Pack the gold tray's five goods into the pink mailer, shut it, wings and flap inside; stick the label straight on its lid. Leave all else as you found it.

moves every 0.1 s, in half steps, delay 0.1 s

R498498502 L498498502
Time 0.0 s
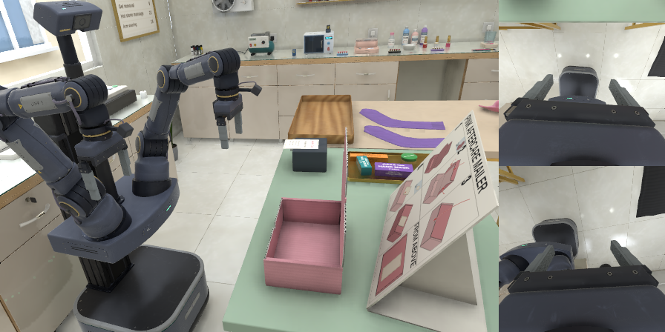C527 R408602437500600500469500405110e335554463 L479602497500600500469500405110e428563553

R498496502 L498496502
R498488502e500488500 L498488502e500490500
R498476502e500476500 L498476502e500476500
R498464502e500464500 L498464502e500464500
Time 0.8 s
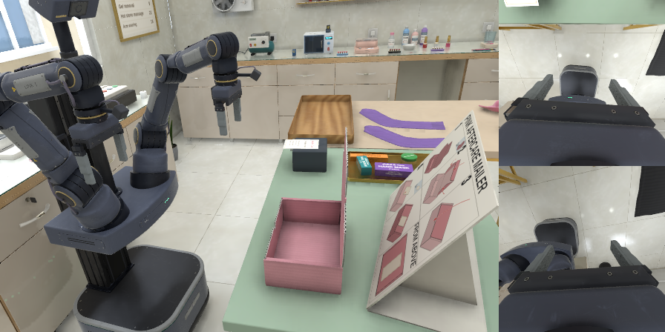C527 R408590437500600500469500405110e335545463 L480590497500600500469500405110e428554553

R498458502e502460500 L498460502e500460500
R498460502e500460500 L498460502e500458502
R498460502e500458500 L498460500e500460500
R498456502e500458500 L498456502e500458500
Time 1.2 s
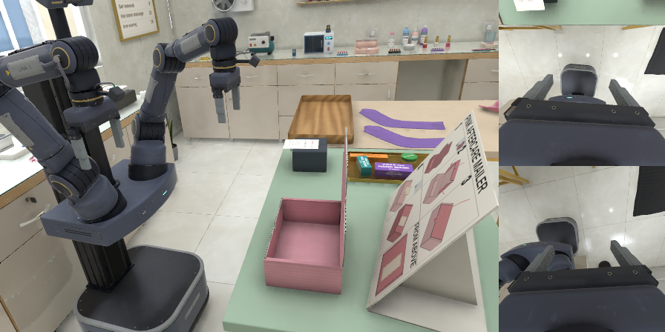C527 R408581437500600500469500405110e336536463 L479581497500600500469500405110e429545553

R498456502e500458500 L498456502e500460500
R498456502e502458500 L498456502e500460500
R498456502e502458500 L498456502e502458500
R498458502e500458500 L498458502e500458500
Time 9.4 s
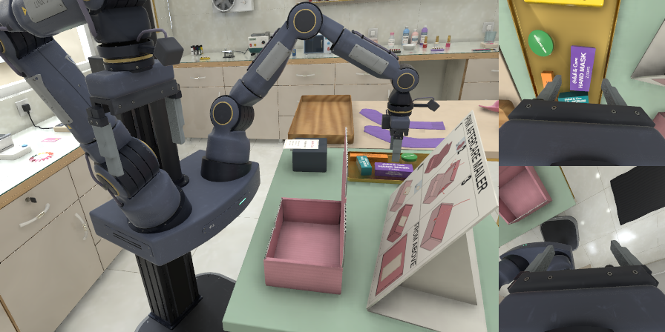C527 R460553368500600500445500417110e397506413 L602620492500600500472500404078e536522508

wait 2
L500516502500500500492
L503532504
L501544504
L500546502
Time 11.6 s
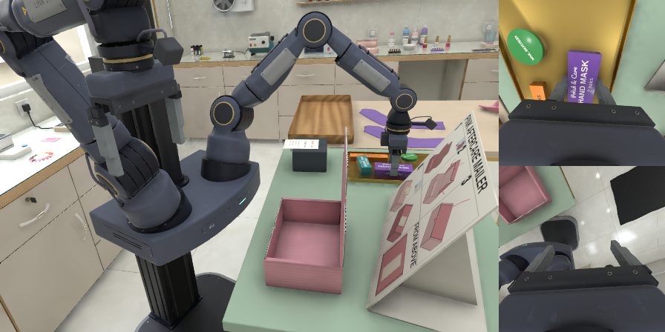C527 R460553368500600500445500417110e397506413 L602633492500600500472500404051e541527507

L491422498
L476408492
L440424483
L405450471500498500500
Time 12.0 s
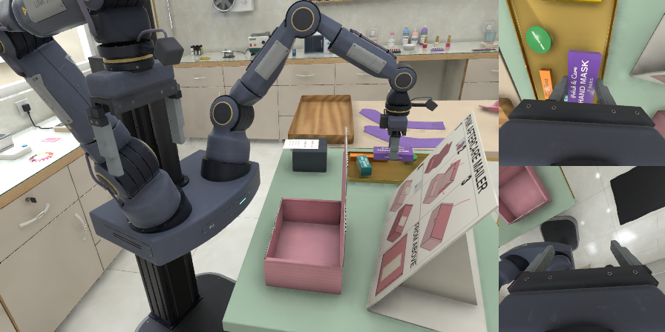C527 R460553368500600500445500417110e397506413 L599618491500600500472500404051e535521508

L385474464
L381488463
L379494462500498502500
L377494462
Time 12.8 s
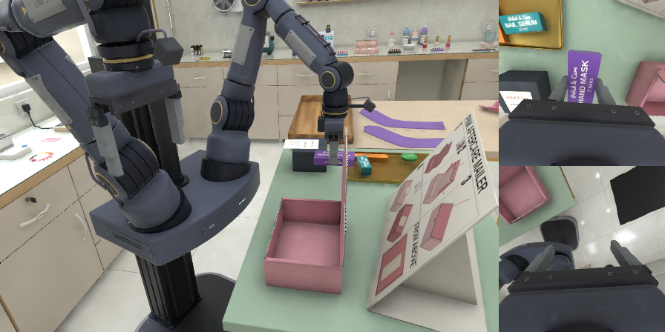C527 R460553368500600500445500417110e397506413 L549612473501600500474500403051e508505518

L410498413
L427500402
L443500391498498500500
L453500381e500508404
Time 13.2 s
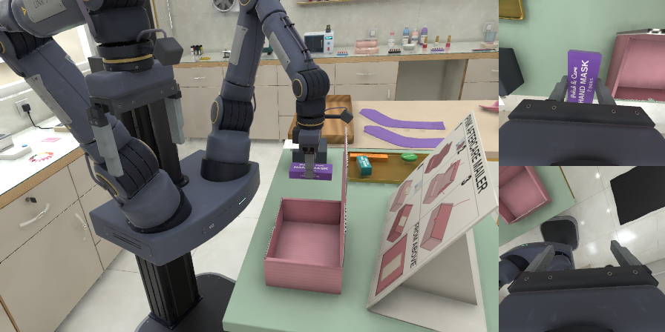C527 R459553368500600500445500417110e397506413 L530612450501600501476501403051e506504506

L465502380498498500500
L473504379
L483506377
L494506383498498500500
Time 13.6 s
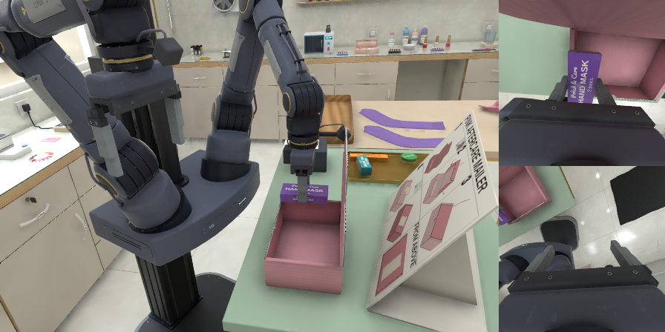C527 R459553368500600500445500417110e397506413 L524613423500600501477501403051e506509485

L501506408
L505506440
L505502471
hold
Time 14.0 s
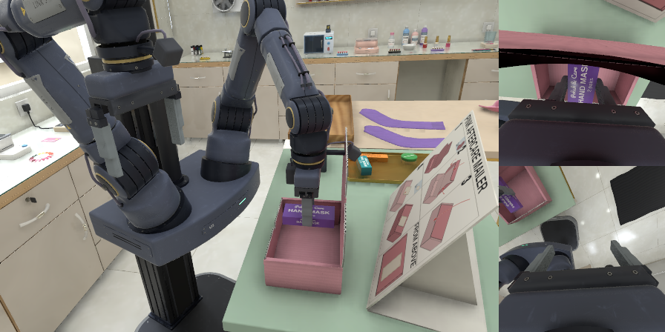C527 R459553368500600500445500417110e397506413 L525614408500600500478500403051e507514473

hold
L500498502
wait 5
L501498504
hold
L501498504
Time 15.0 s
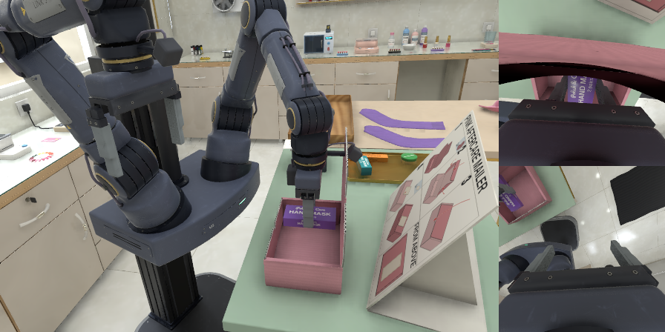C527 R459553368500600500445500417110e397506413 L525614408500600500478500403051e507514473

hold
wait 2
B497499500
B494498500
B495498500
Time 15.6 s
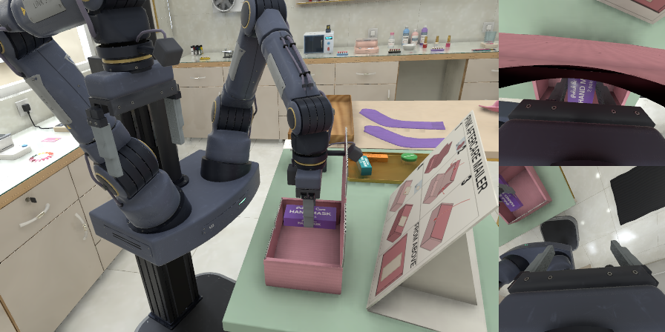C527 R459553368500600500445500417110e396506413 L525614408500600500478500403051e507514473

L498498502
hold
hold
hold
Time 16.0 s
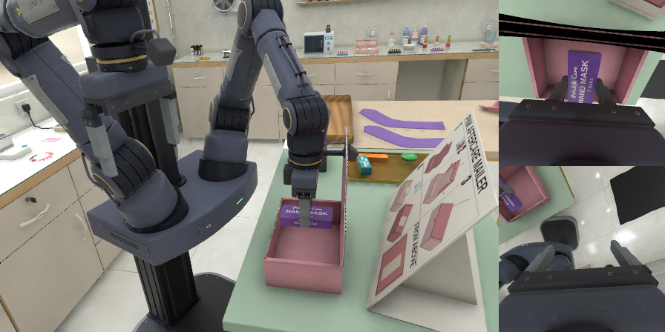C527 R458553368500600500445500417110e395506413 L523614409500600500478500403051e505514473

hold
L504516499
L509536496
L508554499
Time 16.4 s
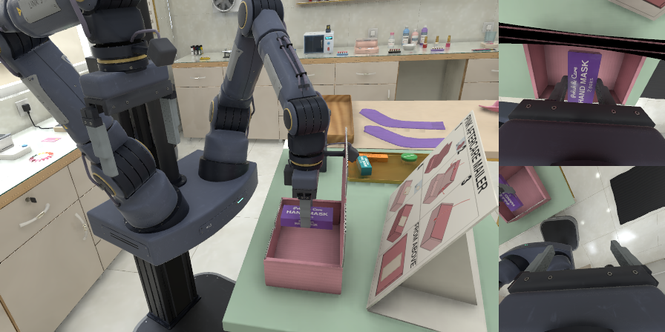C527 R458553368500600500445500417110e395506414 L524615408500600500478500403051e506515473

L502564502
L498560502
L498548502
L499536504
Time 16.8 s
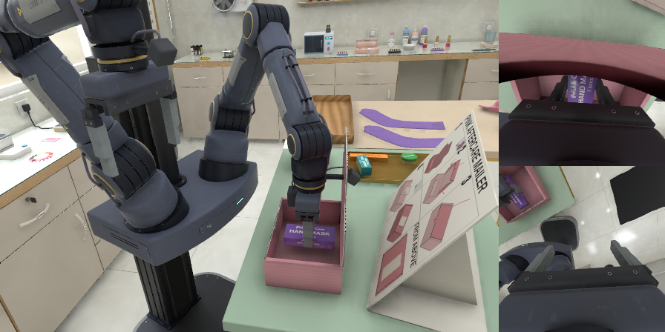C527 R458553368500600500445500417110e395506414 L525630408500600500478500403051e508521465

L501526504
L500512502
hold
hold
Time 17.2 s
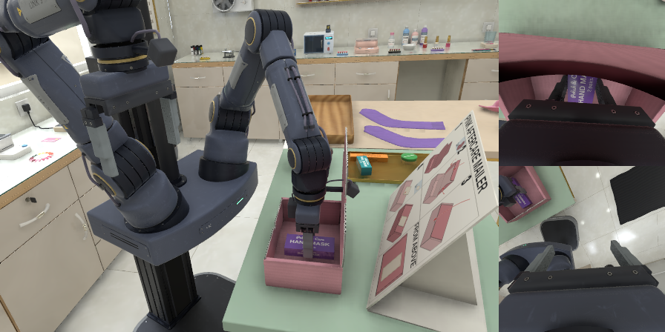C527 R458553368500600500445500417110e395506414 L525635408500600500478500403051e509522463

L498500502500500500510
hold
hold
hold
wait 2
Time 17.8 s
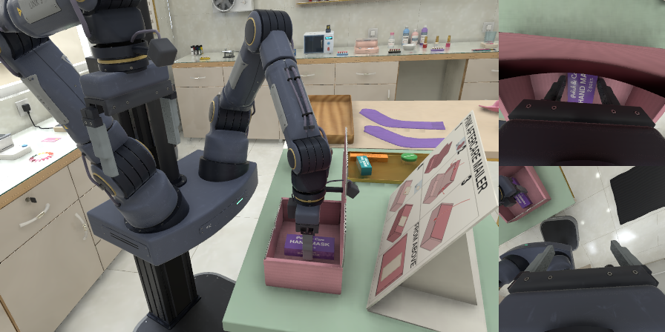C527 R458553368500600500445500417110e395506414 L525635408500600500478500403061e509522463

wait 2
L498478502
L496452503
L494424503
L492412510500502500500
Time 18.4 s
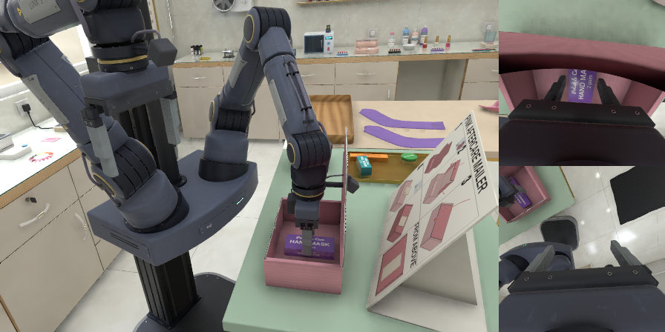C527 R458553368500600500445500417110e395506414 L524630408500600500478500403061e508520466

L490418534500508500500
L490430565500514500500
L495460594500522500500
L505486613500530500497
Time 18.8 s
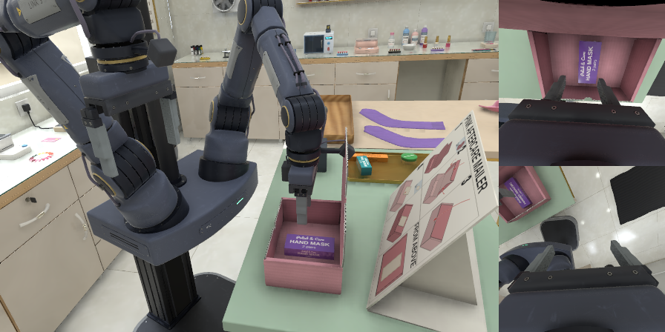C527 R458553368500600500445500417110e395506414 L522612417501600499470500405061e505509484

L521498620502538502500
L532498616502542502500
L540498615502542500500
L546500614500542500500
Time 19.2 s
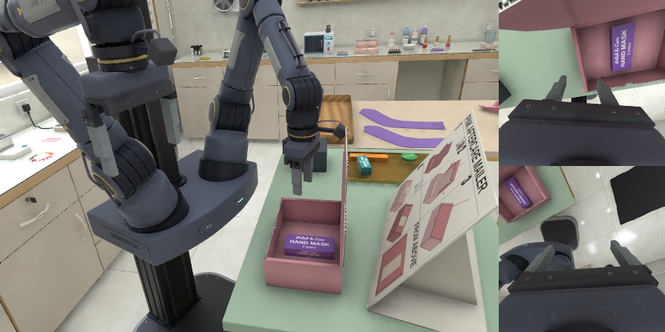C527 R458553368500600500445500417110e395506413 L526611439500600499448499415058e506506500

L553504610500544500500
L562506604502546500500
L571510595502546500500
L577512587502544500500
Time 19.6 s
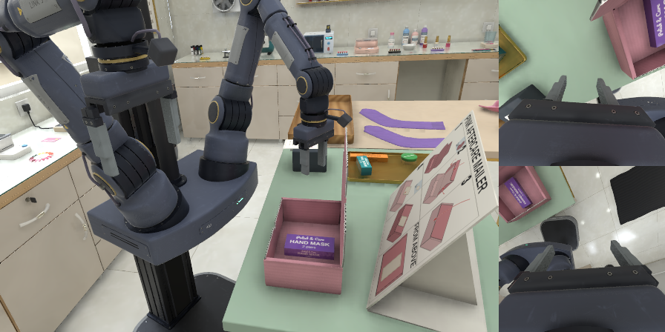C527 R458553368500600500445500417110e395506413 L537612463500600499423499437058e506505517

L588516581502544500500
L591516572500544498500
L593518572500546498500
L593518572500544498500
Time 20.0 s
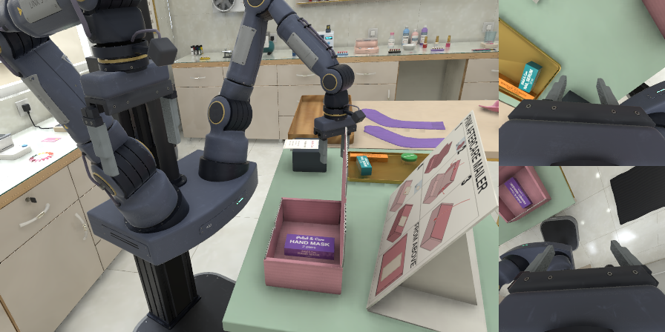C527 R458553368500600500445500417110e395506414 L558616483500600499405499469058e512508521

L593518572502544500500
L588516567502542500500
L569512552500532498500
L545508536500522498500
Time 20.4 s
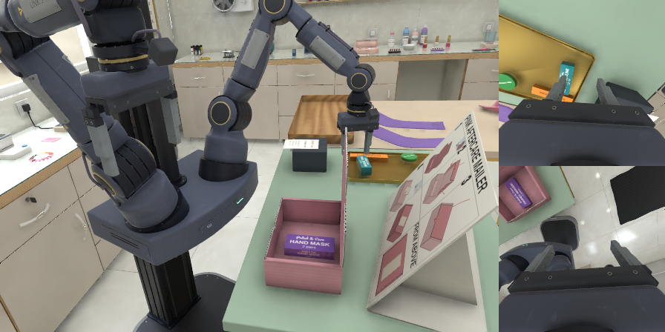C527 R458553368500600500445500417110e395506414 L577620498499600500400499500058e522513522

L521504516500512498500
hold
hold
L498498500
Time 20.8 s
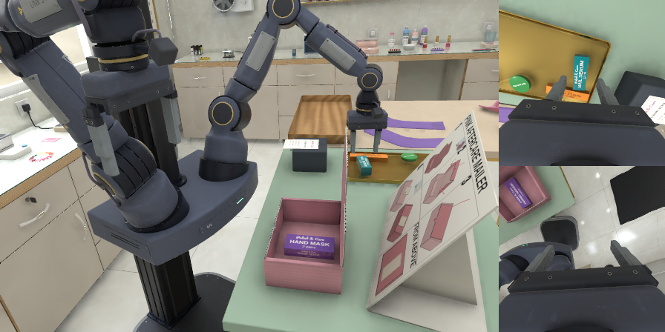C527 R458553368500600500445500417110e395506414 L582621501500600499400500508058e523514522

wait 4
L496498499
hold
hold
hold
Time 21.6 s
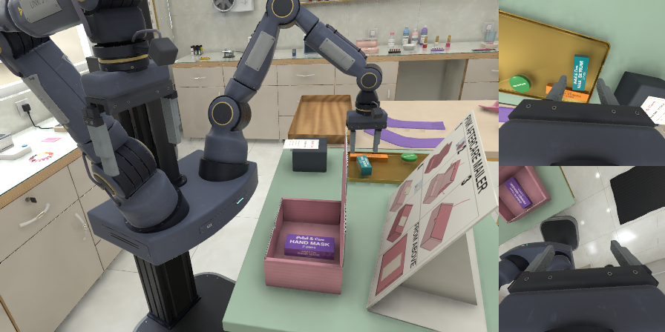C527 R458553368500600500445500417110e395506414 L581620501500600500400500508058e523514522

L500516502500502500492
L503532506
L503544506
L501548504
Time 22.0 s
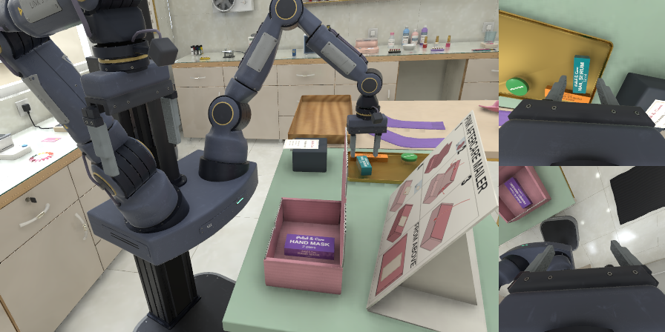C527 R458553368500600500445500417110e395506413 L582627501500600500400500509050e527516521

L498544502
L498536500
L498520500
hold
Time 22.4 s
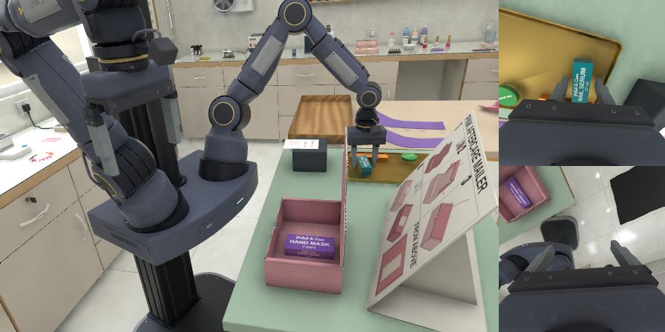C527 R458553368500600500445500417110e395506414 L582635501500600500400500509050e531519520

hold
L498496500500500500473
hold
L500498500
hold
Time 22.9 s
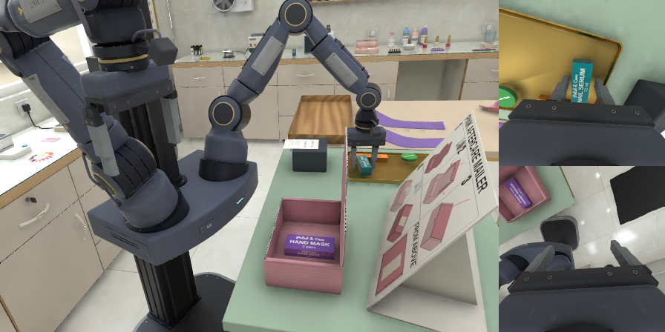C527 R458553368500600500445500417110e395506414 L582634502500600500400500509035e531519520

hold
hold
L498500500500500500491
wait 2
L498476500
L498450500
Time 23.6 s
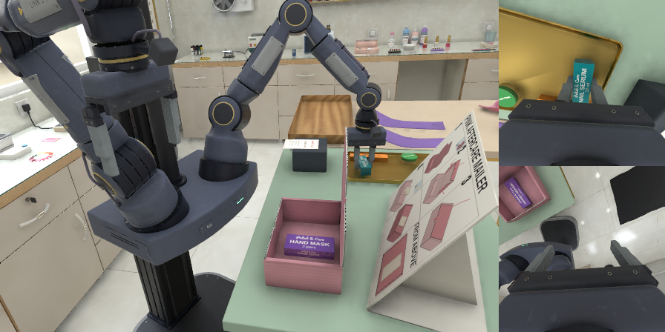C527 R458553368500600500445500417110e395506414 L582634502499600500400499509031e531519520

L491420496500496500500
L477408486500490500500
L448424461500476500500
L420456440500460500500
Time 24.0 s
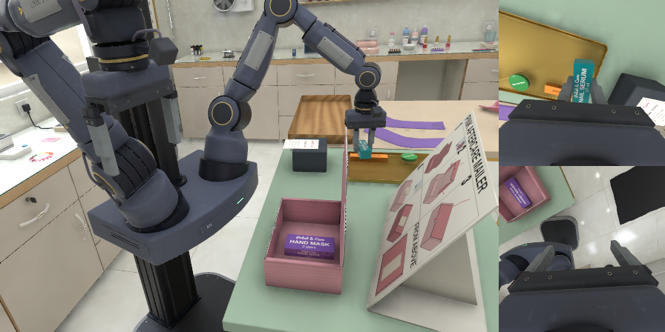C527 R458553368500600500444500417110e395506414 L579617499500600500400500503031e522513522

L403476429500452500500
L396486424500448500500
L400492425500448502500
L402494421498450502500
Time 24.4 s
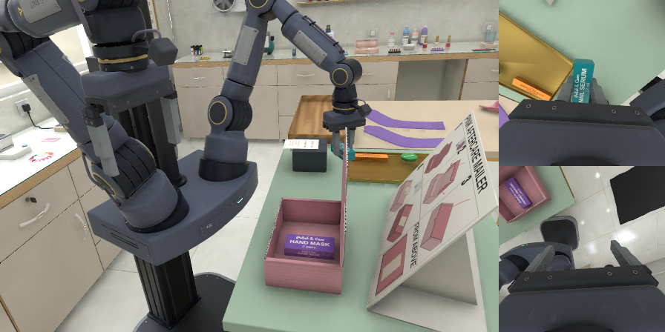C527 R458553368500600500444500417110e395506413 L556612481501600500407501463031e509507522

L404496412498450500500
L412496409500450500500
L423496403500454502500
L431498395498456502500
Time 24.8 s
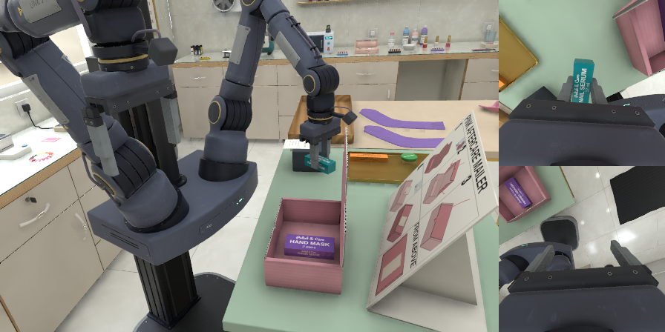C527 R458553368500600500445500417110e395506413 L539612463501600501424501435031e507505518

L442500387498458500500
L449500381498460500500
L457500378498464500500e493512398
L463502377498464500500
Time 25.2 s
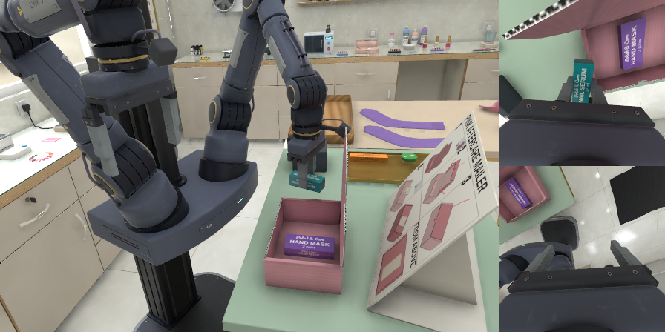C527 R458553368500600500445500417110e395506414 L526612435500600500450500413031e508507495

L469504378498466500500
L474504375498470500500
L485504379498476500500
L496506383498480500500
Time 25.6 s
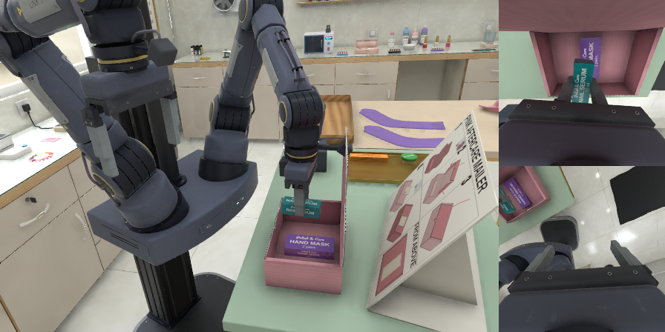C527 R458553368500600500445500417110e395506414 L521613411500600501469501405031e506512479

L503506408498486498500
L507504440498492498500
L506502468
hold
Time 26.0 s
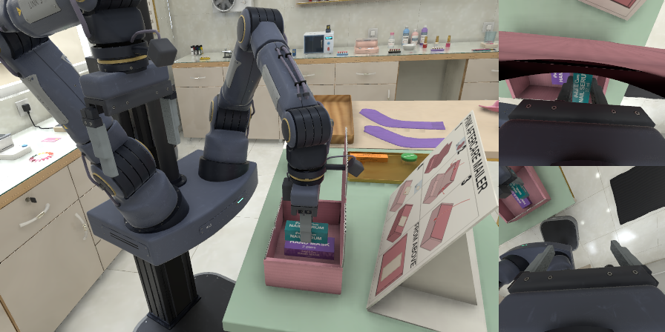C527 R458553368500600500445500417110e395506414 L522614393500600500478500403031e504521462

hold
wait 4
L501498504
hold
L501498504
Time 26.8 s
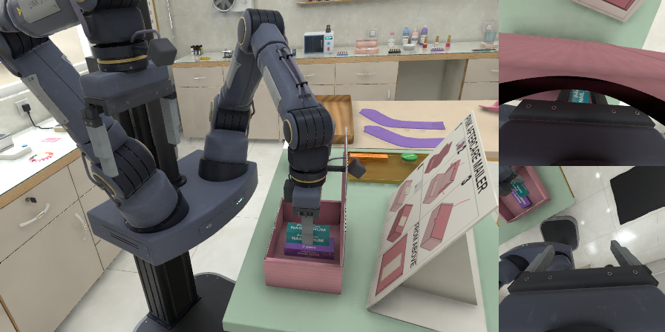C527 R458553368500600500444500417110e395506414 L522614393500600500477500403031e505522462

hold
hold
L512512500
L522528496
L518550497
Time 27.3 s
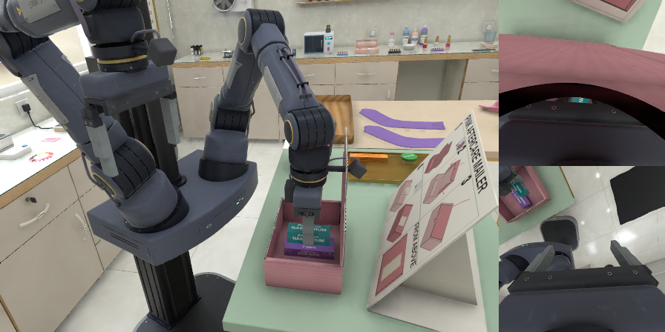C527 R458553368500600500445500417110e395506414 L523615392500600500477500403031e505522461

L506564501
L501562504500500500500
L499552504
L500538502
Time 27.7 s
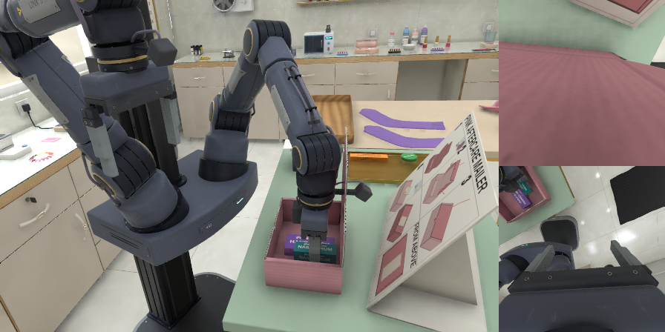C527 R458553368500600500445500417110e395506414 L525628392500600500477500403031e508528456

L500526502
L498514502
hold
L500498502
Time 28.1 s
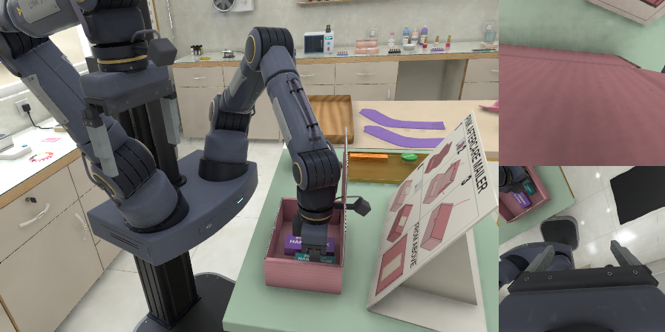C527 R458553368500600500445500417110e395506414 L525635392500600500478500403031e509531454

hold
L500498502500500500510
L498498502
hold
hold
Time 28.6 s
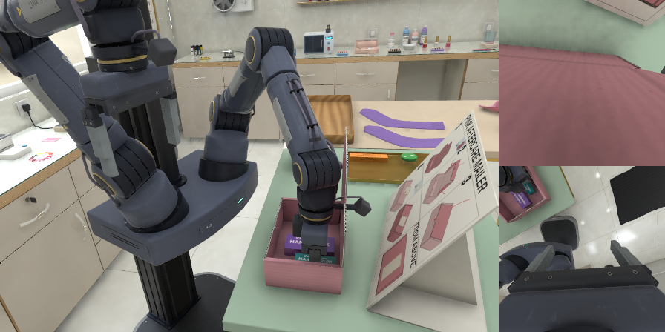C527 R458553368500600500445500417110e395506414 L525635392500600500478500403031e509531454

hold
hold
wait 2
L495478505
L489452506
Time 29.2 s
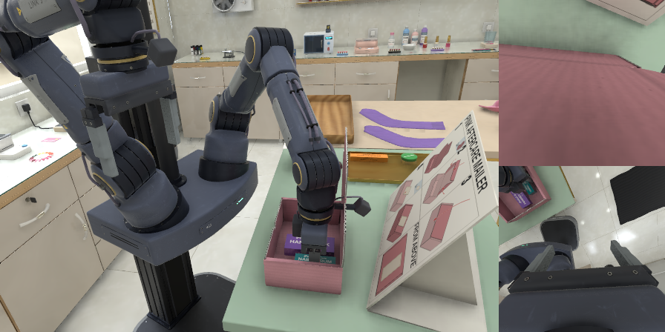C527 R458553368500600500445500417110e395506414 L525634392500600500478500403041e508530454

L483422507
L478408512
L479418541
L483438574
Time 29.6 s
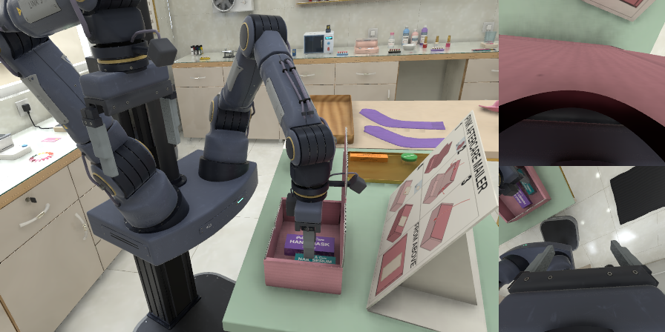C527 R458553368500600500445500417110e395506414 L521618394500600500478500403041e504520463

L493464603
L504486619500500500511
L517496623
L527498623
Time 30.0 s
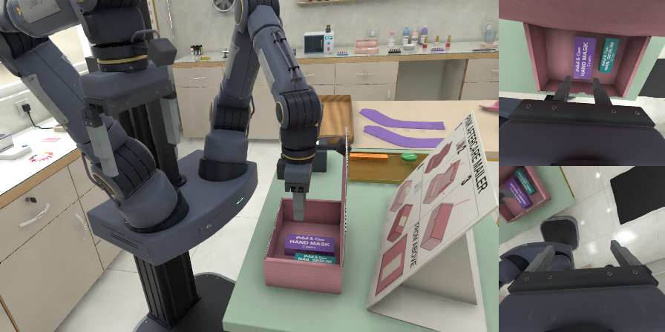C527 R458553368500600500445500417110e395506414 L521611417500600499477499403041e504509483

L533498622
L535498624
L537498621
L543500620502502500500
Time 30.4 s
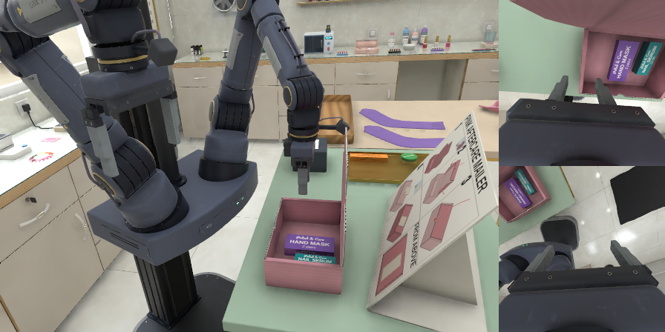C527 R458553368500600500445500417110e395506413 L528611443500600499477499403052e504505504

L550502617
L558504613
L564506604
L573510598
